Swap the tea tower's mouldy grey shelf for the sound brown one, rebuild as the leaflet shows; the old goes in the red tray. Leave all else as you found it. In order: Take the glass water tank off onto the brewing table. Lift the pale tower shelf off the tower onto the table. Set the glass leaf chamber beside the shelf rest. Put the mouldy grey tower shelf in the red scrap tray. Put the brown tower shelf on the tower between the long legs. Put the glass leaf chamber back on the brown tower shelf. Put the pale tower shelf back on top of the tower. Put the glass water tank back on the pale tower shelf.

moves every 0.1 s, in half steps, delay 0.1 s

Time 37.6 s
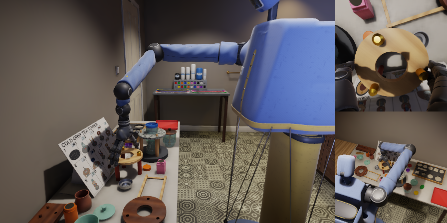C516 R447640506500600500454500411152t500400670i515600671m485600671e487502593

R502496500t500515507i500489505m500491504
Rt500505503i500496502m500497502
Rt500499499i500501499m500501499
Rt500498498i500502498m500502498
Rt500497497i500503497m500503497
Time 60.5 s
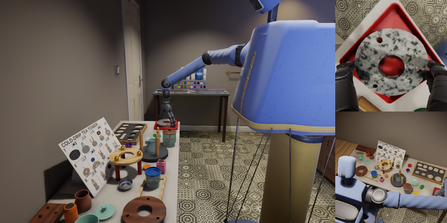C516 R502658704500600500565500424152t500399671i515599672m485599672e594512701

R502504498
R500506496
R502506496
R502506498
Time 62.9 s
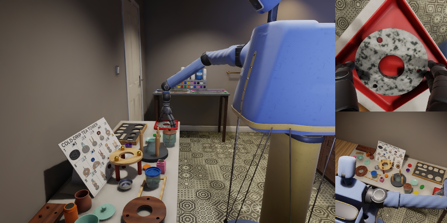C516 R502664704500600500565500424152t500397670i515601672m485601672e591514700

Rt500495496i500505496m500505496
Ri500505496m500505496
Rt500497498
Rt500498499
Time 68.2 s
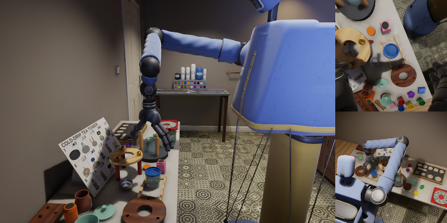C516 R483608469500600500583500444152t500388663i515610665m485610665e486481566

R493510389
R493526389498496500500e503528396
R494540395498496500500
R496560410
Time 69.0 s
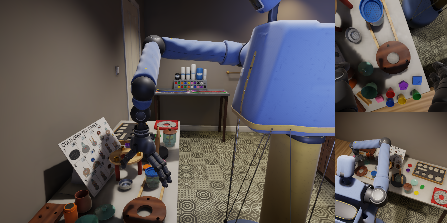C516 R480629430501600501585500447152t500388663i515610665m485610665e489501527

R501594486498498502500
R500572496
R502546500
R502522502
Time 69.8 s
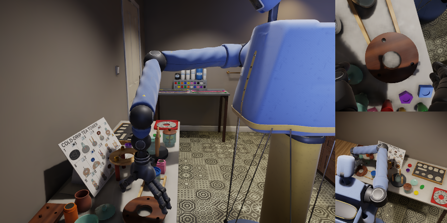C516 R480649426500600500586500448152t500388663i515610665m485610665e490514523

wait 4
R502500502
hold
hold
hold
R502512500500502500500
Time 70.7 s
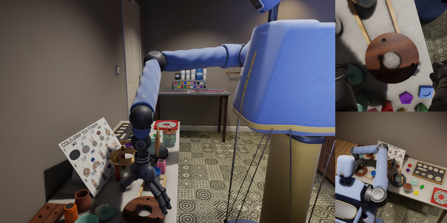C516 R480649427500600500586500448152t500388663i515610665m485610665e490514524

R504530500
R504548500500502500500
R502554500t500504503i500496503m500496503
R502546500i500496502m500496502
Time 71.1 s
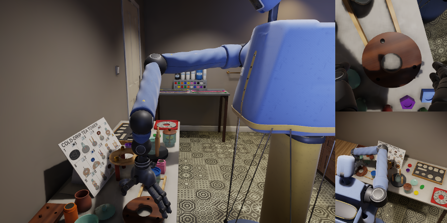C516 R480657427500600500585500447152t500388663i515610665m485610665e491522522

R502530500i500497503m500497503
R502512500t500505502i500496502m500496502
Rt500511506i500491505m500490505
Rt500502501i500498501m500497501
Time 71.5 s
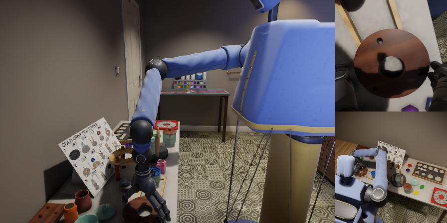C516 R480663427500600500585500447152t500394667i515606668m485606668e492525521

Rt500504503i500496503m500496503
Rt500509505i500492504m500492504
Rt500516507i500487505m500487506
hold
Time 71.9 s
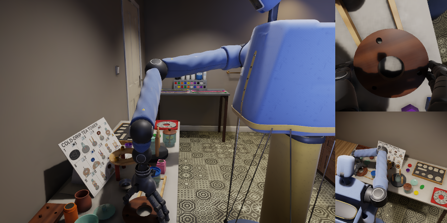C516 R480663427500600500585500447152t500399670i515600671m485601670e492524522

R502500500t500516507i500488505m500487506
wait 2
R502490500m500487506
R502478500e498484500
R502454502e494468502
R502432504
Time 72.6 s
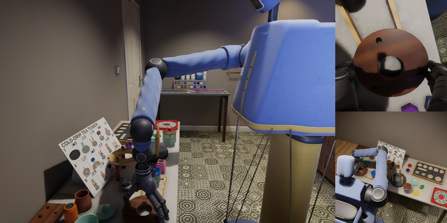C516 R480660427500600500585500447152t500399670i515599671m485600671e491521522

R501410512500502500500
R502398526
R501400542500504500500
R500410560500506500500
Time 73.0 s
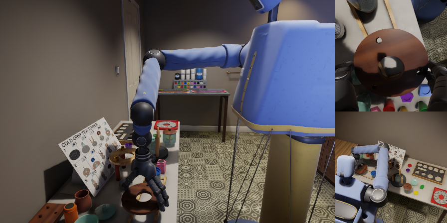C516 R480641431499600500584500446152t500399670i515599671m485600671e488508531

R501426576500508498500e485444579
R500442590502508498500e489454585
R500456596502508498500e490466592
R504472602502508498500
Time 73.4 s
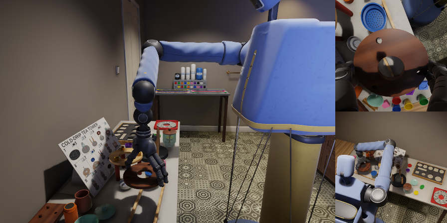C516 R480627448499600500581501441152t500399670i515599671m485600671e485498550

R500470604500510500500
R503480606500510498500
R502476604502510498500t500516507i500487506e504484602
R502476604502510498500e510478599
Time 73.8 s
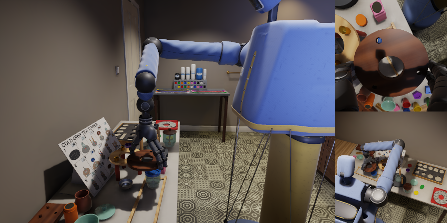C516 R480622470500600499577500436152t500399670i515599671m485600671e485494573

R502476602502508500500e514480599
R502478602502508500500e518484603
R500474600500510498500e522482600
R502478602502510498500e526484600
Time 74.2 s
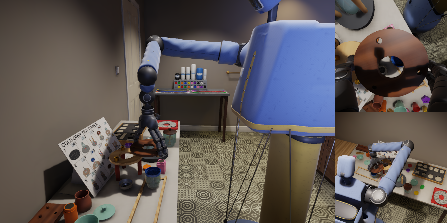C516 R480617493499600500572500431152t500399670i515599672m485600671e489489596

R502478602502510500500e530486598
R502476602502510500500e536484602
R500474602500510498500e540486599
R502476602502508498500e542488595
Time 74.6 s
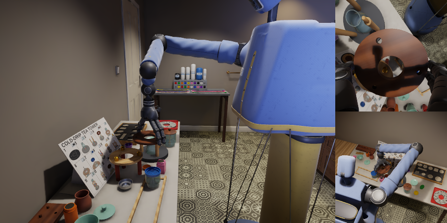C516 R479613516499600500567500426152t500399670i515599672m485600671e497485618

R502476602502508500500e546488591
R502478600502510500500e550490591
R502476600500510500500e556490592
R502480600500510500500e559494588
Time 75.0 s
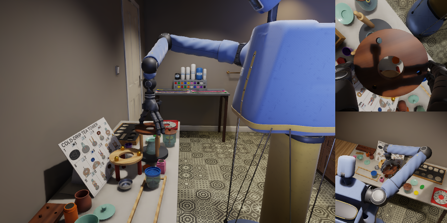C516 R479608538500600500561500421152t500399670i515599672m485600671e508482638

R500492594502508500500e555504582
R501512582502508498500e544516563
R500540558e527528544
R500558534502504500500e509538521
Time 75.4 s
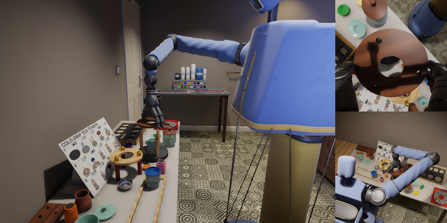C516 R479609558500600500556500417152t500399670i515599672m485600671e517485652

R501552514e499534508
R502534502e500522506
R502514498
R504504498
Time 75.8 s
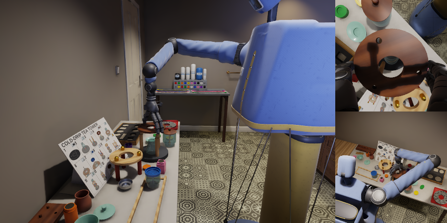C516 R479620562500600500556500417152t500399670i515599672m485600671e517490652

hold
hold
hold
hold
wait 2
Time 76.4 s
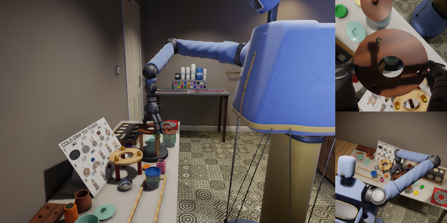C516 R479620562500600500556500417152t500399670i515599672m485600671e517490652

hold
R502496496
hold
R502496496
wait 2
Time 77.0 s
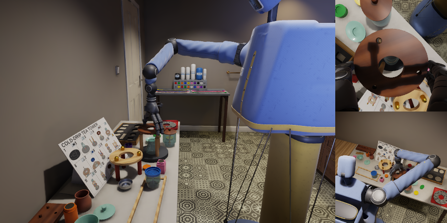C516 R479620561500600500556500417152t500399670i515599672m485600671e516490652

hold
R500500498
R500504498
R502506498
R502506498
R502506498
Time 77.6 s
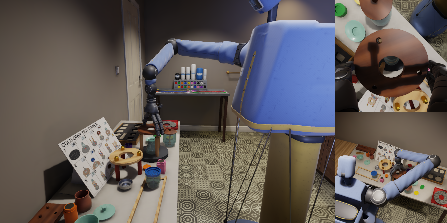C516 R479622561500600500556500417152t500399670i515599672m485600671e516491652

R502506498
R502506498
R502506498
R502508496
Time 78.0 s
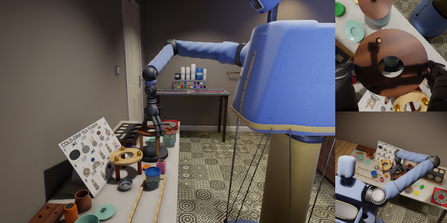C516 R479624561500600500556500417152t500399670i515599672m485600671e516493652

R502508496
R502506498
R502506498
R502506498
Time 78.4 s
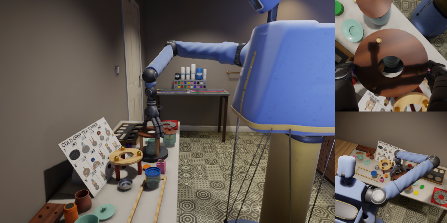C516 R479626561500600500556500417152t500399670i515599672m485600671e515494651

R502506498
R500504498
R500502498
R502502498
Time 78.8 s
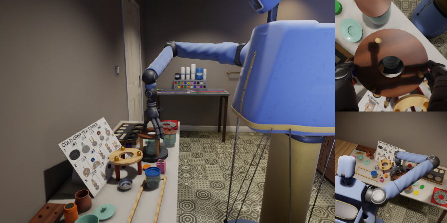C516 R479628561500600500556500417152t500399670i515599672m485600671e515495651

R502504498
R502506498
R502496498
R502496498500500500500
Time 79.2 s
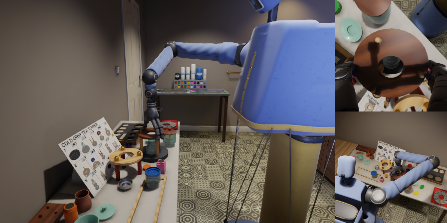C516 R479629561500600500556500417152t500399670i515599672m485600671e515496651

hold
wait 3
Rt500511505i500492503m500493503
R502498500t500503501i500498501m500498501
Rt500499499i500501499m500501499
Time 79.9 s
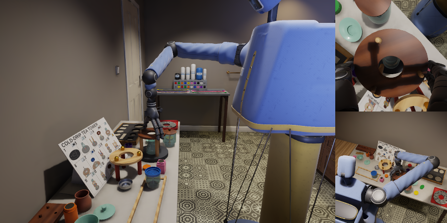C516 R479629561500600500556500417152t500399670i515599672m485601671e515496652

Rt500497498i500502498m500502498
Rt500496497i500503497m500503497
Ri500503498m500503498
Ri500503498
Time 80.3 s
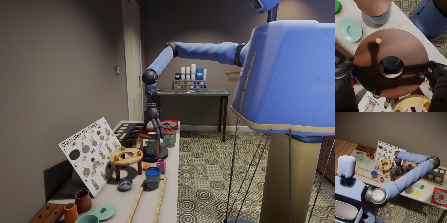C516 R479629561500600500556500417152t500395667i515602669m485603669e515496652

Rt500497498i500504498m500504498
Rt500496498i500505497
Rt500496498m500503498
Rm500502499
Ri500502499m500502499
hold
R502494498
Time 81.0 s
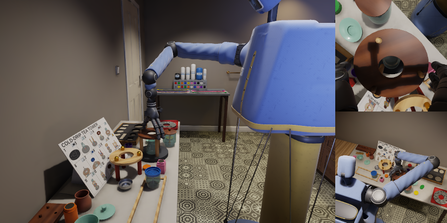C516 R479629561500600500556500417152t500390664i515609666m485609666e515496652

R502480498
R502460498t500499500
R502432496
R503418490e512452507
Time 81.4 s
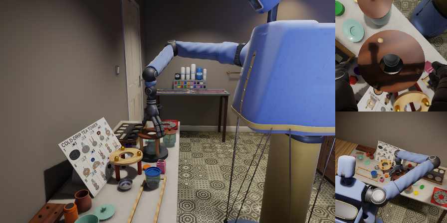C516 R479621561500600500556500417152t500389664i515609665m485609666e517492653

R503424476
R505446456t500509506i500495504m500494504
R507472426t500516510i500489508m500488508
R508490404500502500500i500489508m500488508e450496431
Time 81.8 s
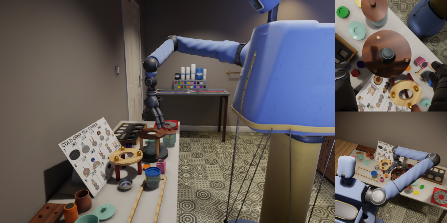C516 R480609552500600500556500417152t500396669i515605669m485604669e514484647

R509496392t500512507i500488508m500490507
R511498390t500508504i500489506m500491506
R513498391500502500500t500507503i500488505m500490505
R513498391t500506502i500489503m500489503e452492401
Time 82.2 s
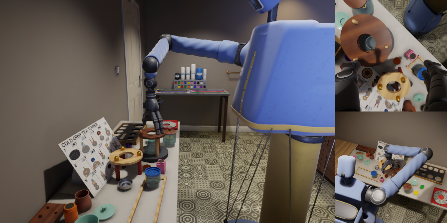C516 R481609529500600500554500416152t500409676i515591677m485592677e501485628

R511498390t500505500i500489501m500489501e459462393
R509498390t500504500i500488500m500488500e463474391
R511500390500502500500t500506500i500489500m500489500e466498402
R511508392t500510500i500489500m500489500e468518404
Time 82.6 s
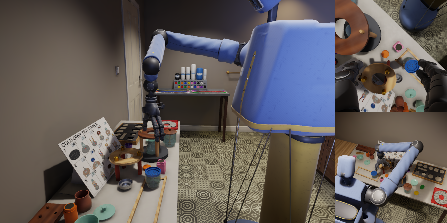C516 R483609506500600501553501415139t500415677i515576678m485577678e493480604

R511520394t500510500i500489500m500489500e472524410
R508538402t500509500i500489500m500489500e474540410
R507560416t500507500i500490500m500489500e477554420
R506576432498502500500t500507500i500496500m500496500e482560435
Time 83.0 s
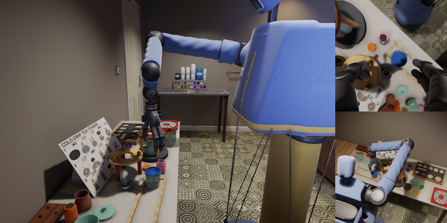C516 R485618485500600501553501415114t500427677i515563678m485564678e487487583

R505588456t500508500i500496500m500496500
R505582476t500509500
R503560490t500501500i500497500m500497500e494566500
R502534496i500499500m500500499e498548508
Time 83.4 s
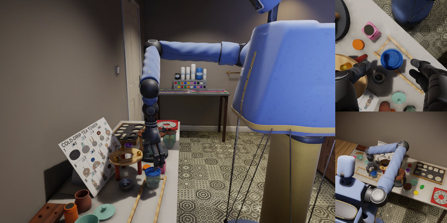C516 R485634478501600500552500415102t500436677i515560678m485560678e485501575

R502516500t500503499m500499500e500524508
Rt500507500i500495500m500495500e500510504
R500496498t500502499i500500499m500499500
Rt500501500i500501500m500501500
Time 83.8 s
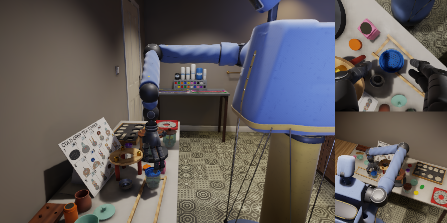C516 R485637479500600500552500415096t500439677i515557678m485557678e484503576

hold
hold
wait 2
R502508498
R502520498
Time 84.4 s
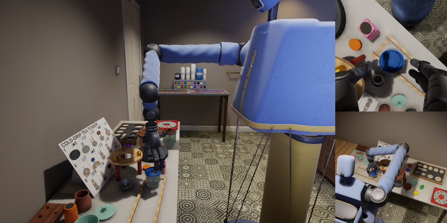C516 R485637479500600500552500415099t500438677i515560678m485560678e484504576

R502536498
R502548498
R502548498
R500542498500500502500t500504500i500496500m500496500
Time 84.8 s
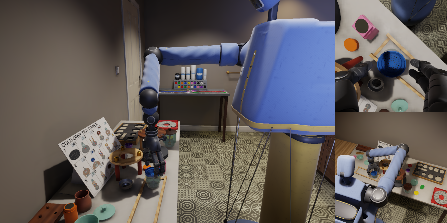C516 R485646479501600500552500415099t500438677i515560678m485560678e484511575

R502532500t500505500i500495500m500495500
R502520500m500495500e500512496
R502508498t500503500i500496500m500496500
Ri500497500m500497500
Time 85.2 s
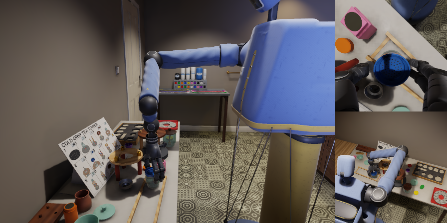C516 R485652479500600500552500415090t500443677i515555678m485555678e485514574

hold
Rt500509500i500490500m500490500
Rt500511500i500488500m500488500
Rt500511500i500488500m500488500
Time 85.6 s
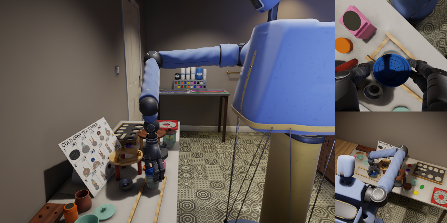C516 R485652479500600500552500415074t500450677i515547678m485547678e485514574

Rt500505500i500501500m500495500
Ri500498499m500498499
Rt500511498i500492499m500493499
Rt500518497i500485498m500488498
Rt500519496i500485498m500486498
R502498498t500519497i500484498m500485498
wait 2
R502488498
R502476498
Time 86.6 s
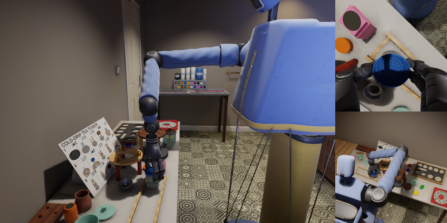C516 R485652479500600500552500415069t500453677i515545678m485544678e485514574

R502452498
R500428500
R500408506
R503398514e504432528
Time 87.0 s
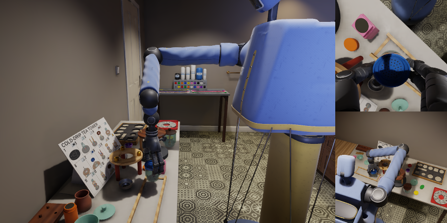C516 R485638479500600500552500415069t500453677i515545678m485544678e485505577

R501394524e508420535
R498396536
R497402548
R496412562502498498500
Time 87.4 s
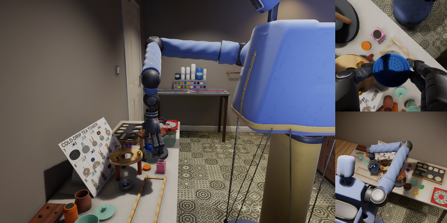C516 R485617487499600499552500415069t500453677i515545678m485544678e487489587

R495426576
R495438586e528456590
R494452594e532464594
R494464600500498500500e538474599
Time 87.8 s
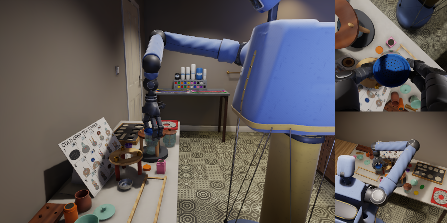C516 R483603506500600500553500415068t500453677i515545678m485544678e493479606

R494478604e542486601
R494482604e544494595
R494486604e546498591
R494492604502498500500e550498593
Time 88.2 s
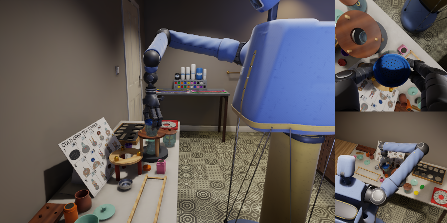C516 R481600529500600499554500416068t500453677i515545678m485544678e503476628

R494492604e553498587
R494492604e555502584
R494494598e555504580
R495504588e550510569
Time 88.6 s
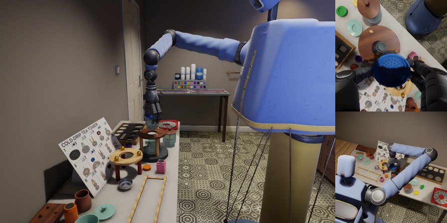C516 R479599551500600500555500416068t500453677i515545678m485544678e515476647

R496524562502498500500e531520546
R498542536e512530525
R499542514e501530512
R500530502e498524506
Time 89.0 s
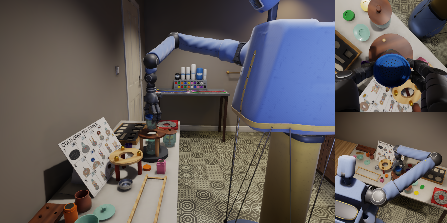C516 R478607561500600500556500417068t500453677i515545678m485544678e519481653

R502514496500500500500e498514502
R504504496e500508502
Re502504502
hold
